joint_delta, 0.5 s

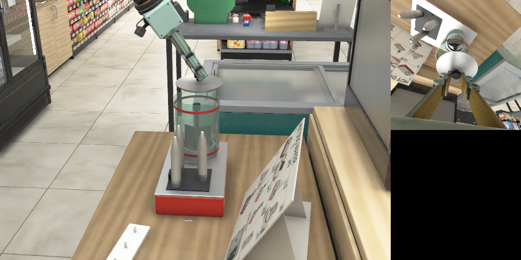R joints 47 27 114 -54 14 73, 553 -659 340, 20 -51 -84, 94 34 2, 29. Torso joints 151. Camera -834 -767 774, 91 8 -41, 8 -100 -1

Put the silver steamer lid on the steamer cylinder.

R505502518464496532472
